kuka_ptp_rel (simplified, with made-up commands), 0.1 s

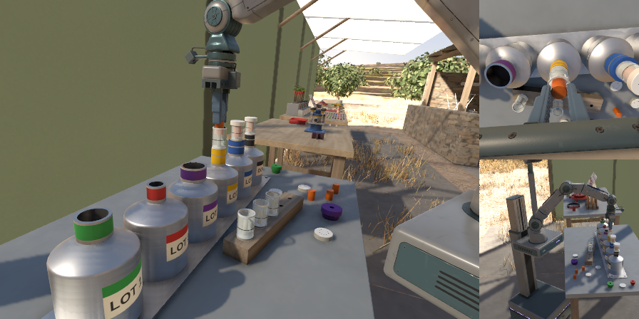R joints -32 38 -4 75 3 67 -8, 582 296 258, 0 0 -100, 59 -81 0, 21. Torso joints 518. Base. Camera 16 622 338, 79 -55 -27, -56 -83 6

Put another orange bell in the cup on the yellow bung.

PTP_REL {A1 0.04, A2 -0.02, A3 0.01, A4 0.17, A5 0.00, A6 -0.16, A7 -0.04}
GRIP(18.0)
